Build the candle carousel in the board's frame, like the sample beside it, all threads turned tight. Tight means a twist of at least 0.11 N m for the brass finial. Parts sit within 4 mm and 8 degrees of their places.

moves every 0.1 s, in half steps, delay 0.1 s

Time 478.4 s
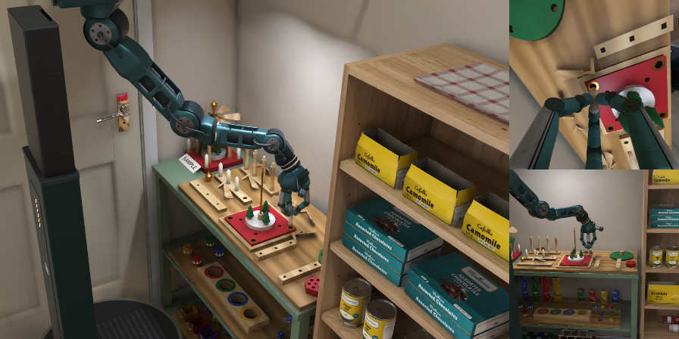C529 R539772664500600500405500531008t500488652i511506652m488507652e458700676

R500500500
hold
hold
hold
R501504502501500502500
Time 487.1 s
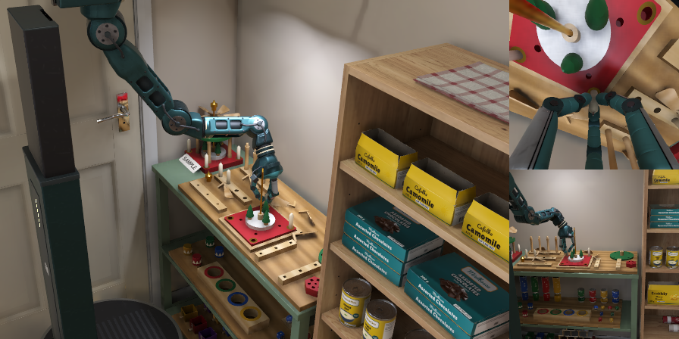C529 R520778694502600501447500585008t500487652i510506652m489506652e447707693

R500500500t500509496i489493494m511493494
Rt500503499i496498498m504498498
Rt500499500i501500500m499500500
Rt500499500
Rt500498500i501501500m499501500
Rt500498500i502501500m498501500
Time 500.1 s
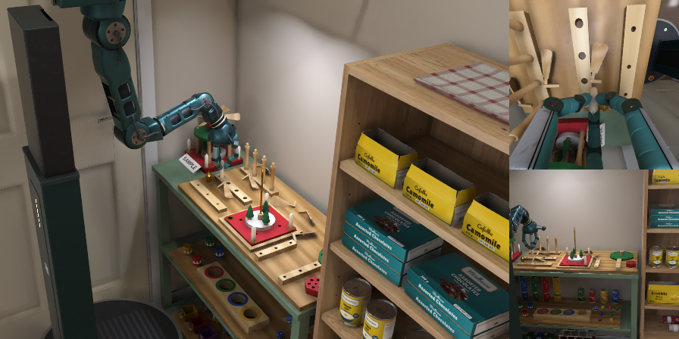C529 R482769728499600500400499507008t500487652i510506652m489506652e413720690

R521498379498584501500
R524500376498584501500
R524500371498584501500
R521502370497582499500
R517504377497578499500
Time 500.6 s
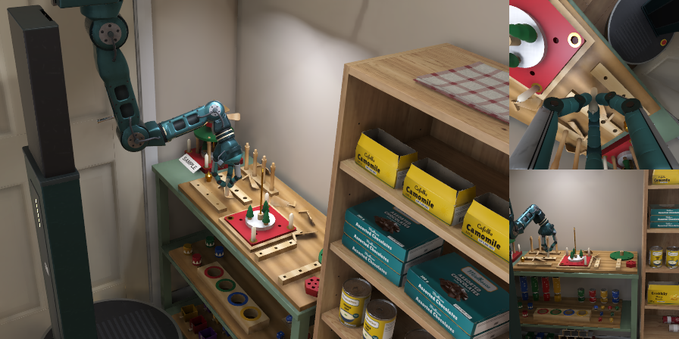C529 R488768697499600501432498574008t500487652i510506652m489506652e415720687

R513508390497570499500
R511510424497554499500
R506512456497536499500
R504510482497520499500
R499508494498510501500
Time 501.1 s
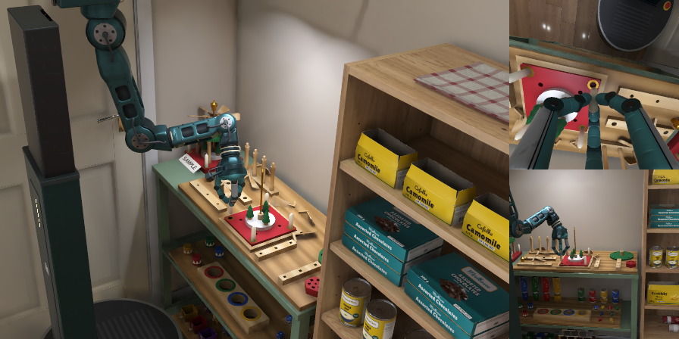C529 R491771676500600500476500597008t500487652i510506652m489506652e421719684

R499504498
hold
hold
hold
hold
R498506501499500498500
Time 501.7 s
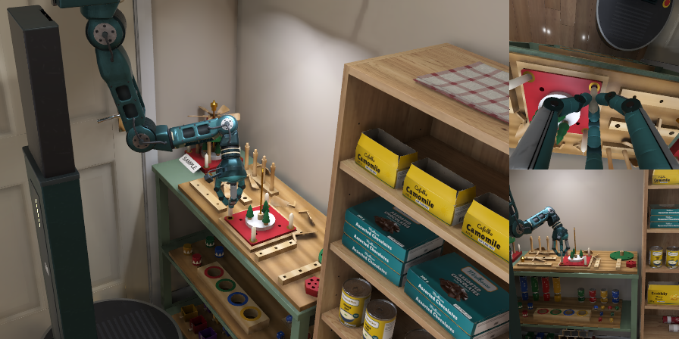C529 R491772675500600500478500598008t500487652i510506652m489506652e422719684

R496516502496500497500
R496528502
R498532501
R500524500
R502512499
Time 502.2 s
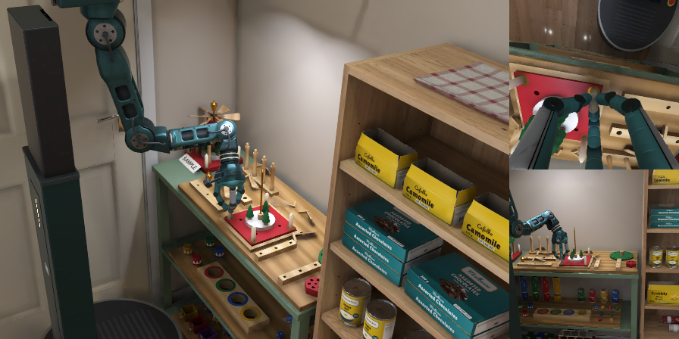C529 R490777675501600498478502598008t500487652i510506652m489506652e421719684

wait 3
Rt500506497i492495496m507495496
Rt500501500i499500500m501500500
Rt500499500i501500500m499500500
Rt500498500i501501500m499501500
Rt500498499i502501499m499501499
Rt500498499i502501499m498501499
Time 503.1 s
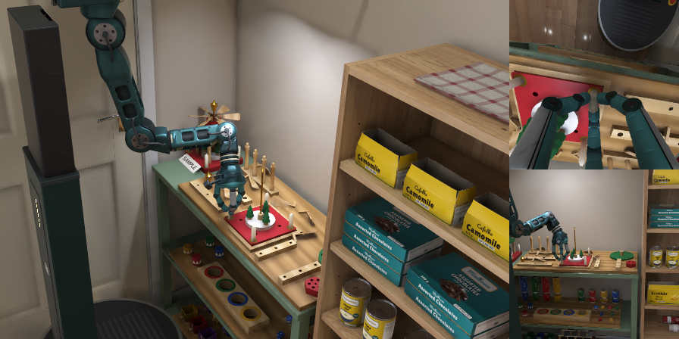C529 R491778675501600498478502598013t500485652i512507653m487508652e421719684

Rt500495500i506503500m496503500
Rt500496501
hold
hold
R498490501
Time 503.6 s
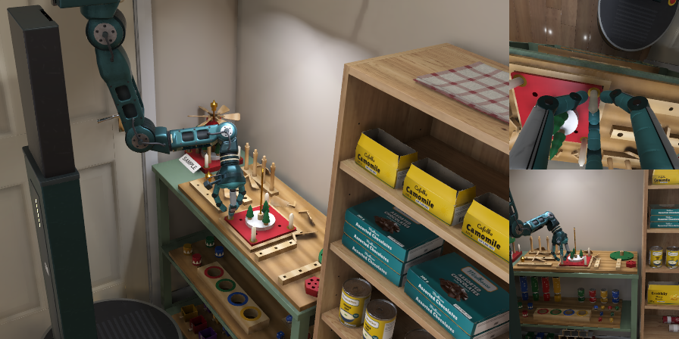C529 R491778675501600498478502598023t500480652i517510652m483510652e421719684

R498470501
R502454504
R507444510500496500500
R526448531500484500500
R549460562499470503500
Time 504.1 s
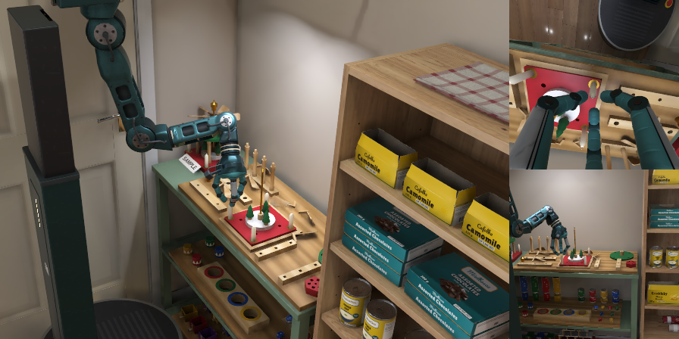C529 R491768677501600498476502597024t500480652i518510652m483510652e421719684

R567470586499460503500
R575472600504454503500
R576472602509452504500
R575468600511450503500
R576470598510448501500
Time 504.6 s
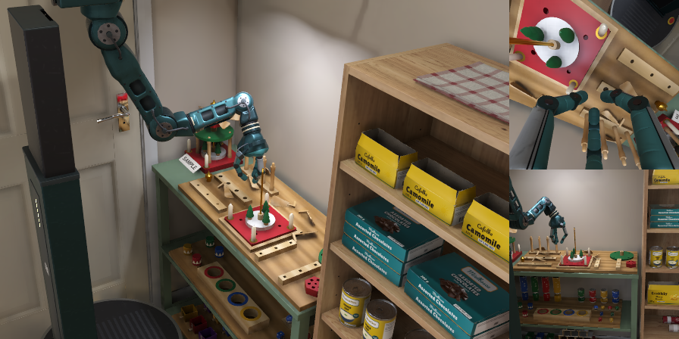C529 R509760701498600501441498581024t500480652i518510652m483510652e436713692

R577474600504442498500
R566486589498446496500
R551502568494460494500
R531510540495476496500
R513506516498488496500
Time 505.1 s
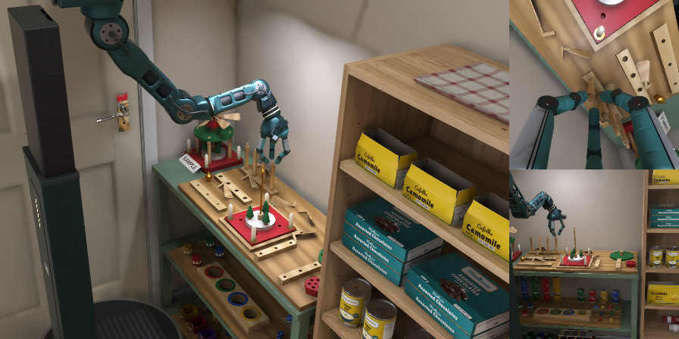C529 R525757723499600500413499549024t500480652i518510652m483510652e450703703

hold
hold
R499500498
hold
R500504500
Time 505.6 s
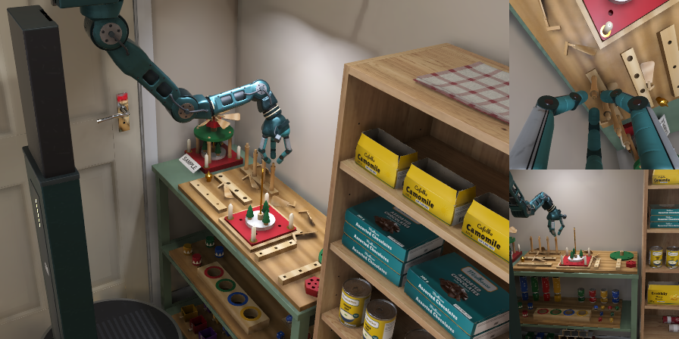C529 R526757723500600500411500546024t500480652i518510652m483510652e451702704

R500522500
R499542498
R499554498
R500556500t500503500i498499500m502499500
R501544502t500505500i496497500m503498500
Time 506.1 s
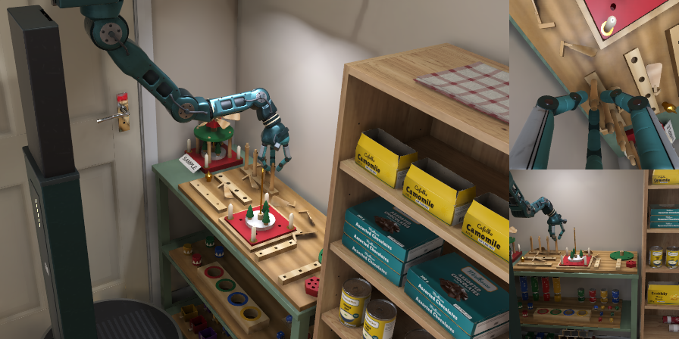C529 R526766723500600500411500546024t500480652i518510652m483510652e451702704

R501528502t500505500
R500512500t500505500i495497500m504498500
Rt500505500i495497500m504498500
Rt500505500i495497500
Rt500501500i499499500m501500500
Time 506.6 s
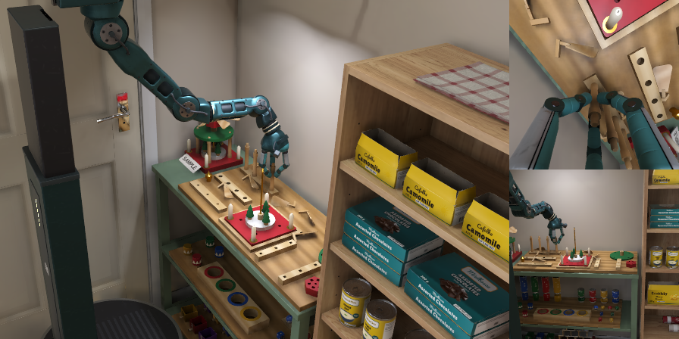C529 R526771723500600500411500546011t500487653i512507653m487508652e451701704

Rt500505497i493496495m506496496
Rt500509494i487493491m512493492
R500498500t500513493i483490489m516491490
R500484500i484491490
R501468497502502499500
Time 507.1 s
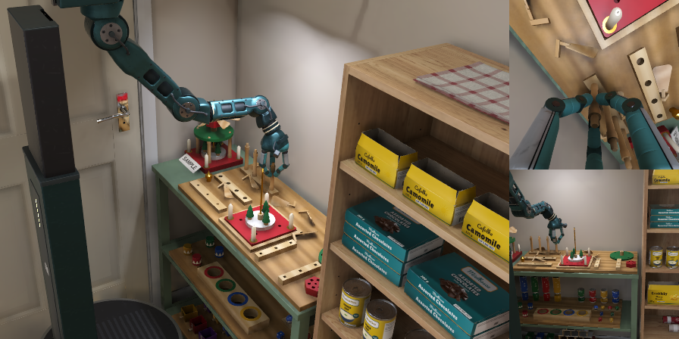C529 R526771723500600500411500546008t500489652i510506652m488507651e451702704

R504456482502506499500t500511494
R510454460500512500500
R521464425498514501500
R527478394499514503500
R529492377500516504500
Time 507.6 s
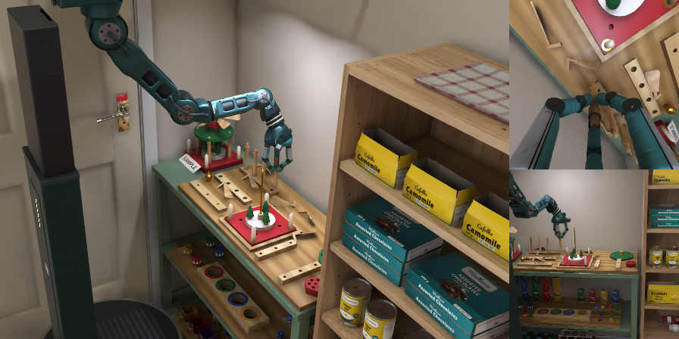C529 R529761712500600500415500553008t500489652i510506652m488507651e451703701

R527500374497518504500
R516504373497520504500
R501506376498520501500
R487506389499520498500
R483508405500518496500
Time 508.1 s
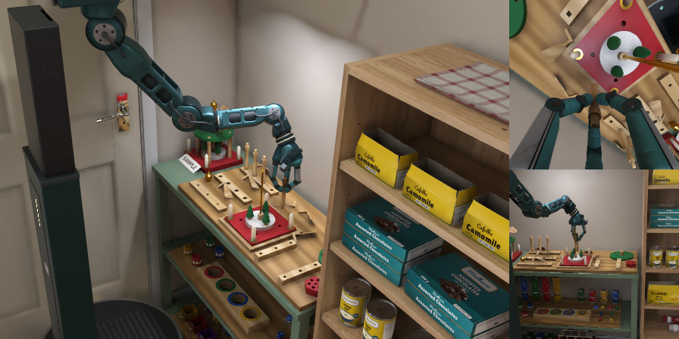C529 R533761680497600500426498567008t500489652i510506652m488507651e456701687

R486508432500514496500
R490510460499510498500
R495510482499506498500
R498510492
R498506496
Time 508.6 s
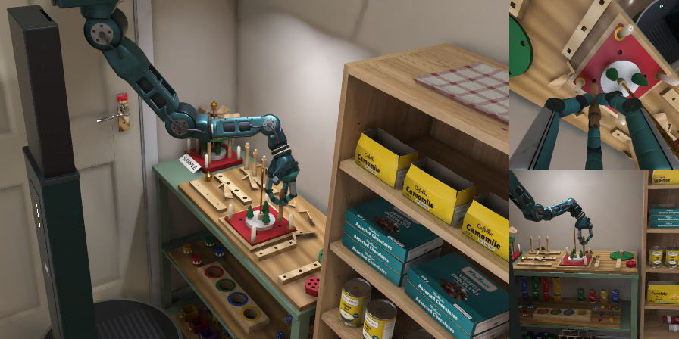C529 R531764667500600500433500574008t500489652i510506652m488507651e453704681

hold
hold
hold
hold
R500508500
R501516497502500499500
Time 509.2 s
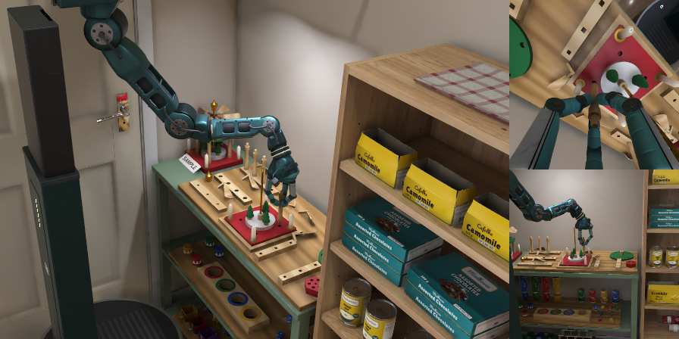C529 R531764666500600500433500574008t500489652i510506652m488507651e453704681

R501524497
R500528500
R500522500
hold
hold
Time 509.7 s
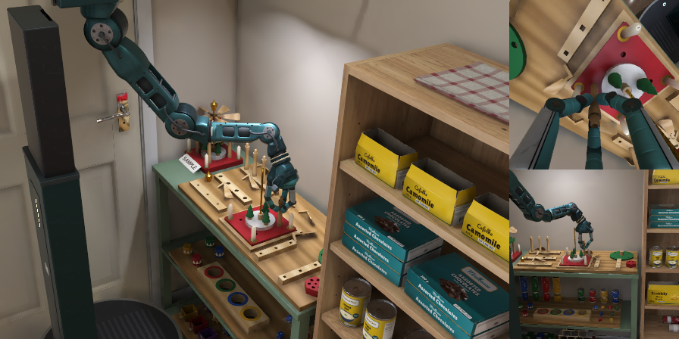C529 R531770666500600501433500574008t500489652i510506652m488507651e453704680

hold
Rt500506497i492496496m508496496
Rt500500501i499500500m501500500
Rt500499500i501500500m499500500
Rt500499500i501501500m499501500
Rt500498499i502501499m498501499
Rt500497499i502501499
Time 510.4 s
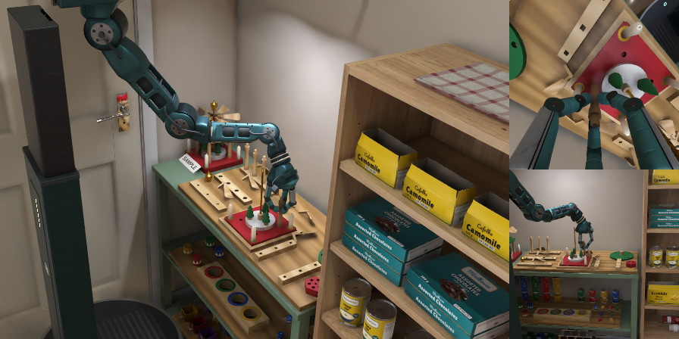C529 R531770666500600501433500574012t500487652i512507652m486508652e453704680

Rt500494500i505503500m495503500
Rm496502501
Rt500496501m498501501
hold
R500490500
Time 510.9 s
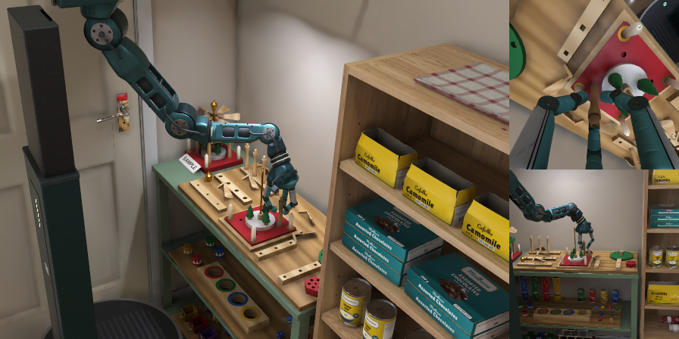C529 R531770666500600501433500574023t500481652i517510652m482510652e453704680

R500474500
R500462500
R500458500
R500462500
R500470500
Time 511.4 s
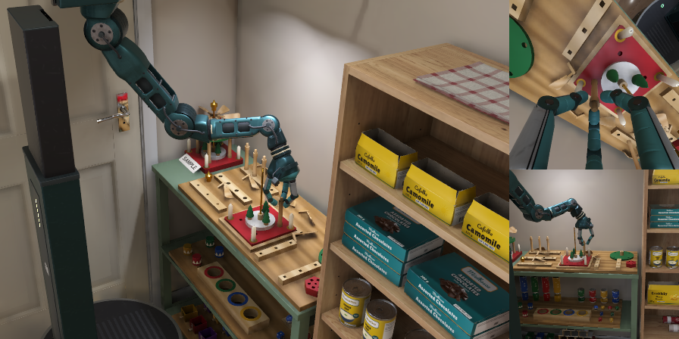C529 R531762666501600501433500574023t500480653i517510652m483510652e452705680

R500478500
R500482500
R502482504500498500500
R503482510501494502500
R505484518501490502500t500499500m499500500
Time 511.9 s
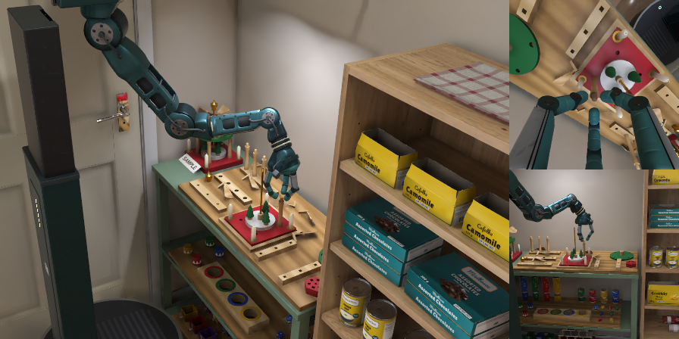C529 R531756666500600501432500573023t500480653i517510652m483510652e453704680

R508490527500488504500
R508496541500486504500
R509498554500484504500
R504502575500484504500
R499502603500482504500
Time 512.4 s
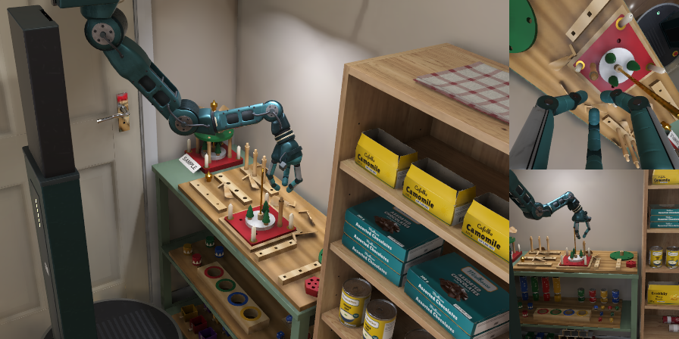C529 R532755677497600501424497564025t500479653i517510652m482510652e455703683

R488500620499484503500
R477498626498490501500
R468498626499496498500
R463496625500496496500
R461498621500492496500
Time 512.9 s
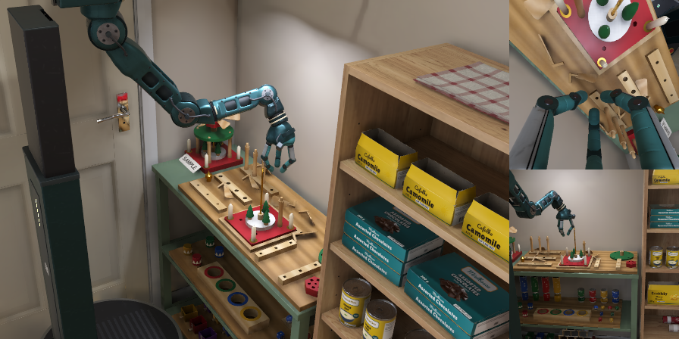C529 R527754708496600499418497557025t500479653i517510652m482510652e453702696

R461502621502488495500
R467508607503486496500
R477516579501486497500
R487516548502490499500
R497508520
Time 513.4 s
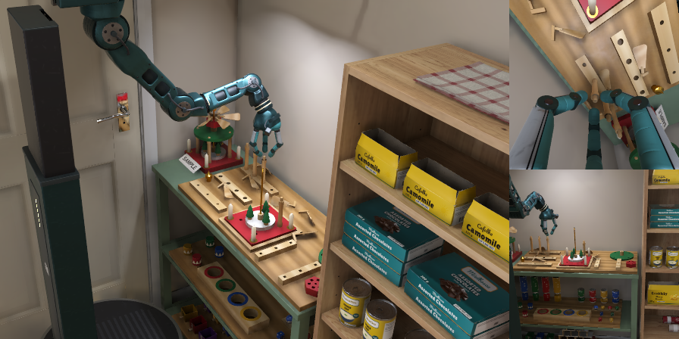C529 R518757734500600499412500547025t500479653i517510652m482510652e447703708

hold
hold
R499500498
R500512500
R500532500
